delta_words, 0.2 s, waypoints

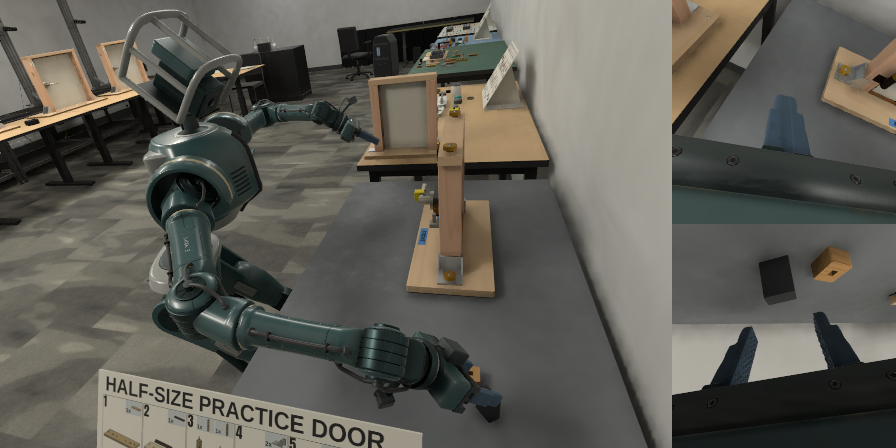R 147 547 433, 69 68 26, -35 0 94, 59. L 75 426 1343, 82 57 -4, -4 -1 -100, 0. Base. Camera 1378, -7 48 88, 99 14 0

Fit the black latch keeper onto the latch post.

R right 10 down 25 away 5 cw 1 L up 1 away 1 B500500500
